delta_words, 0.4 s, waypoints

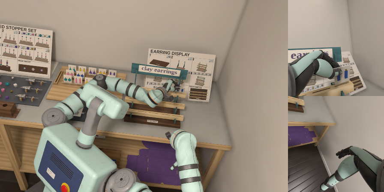R 257 894 614, -25 96 -9, 91 26 32, 81, tips 13 -10 103, 18 89 104, 3 90 105. L 288 880 1113, 80 50 35, 1 56 -83, 0, tips 13 -35 104, 17 -44 106, 3 -44 106. Base. Camera 1089, 7 65 76, 99 -11 0

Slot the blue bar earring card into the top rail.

R right 0 tipaway 0 L down 3 tipaway 1 ccw 1 tipright 1t498490496i500509497m500505498 B500500500
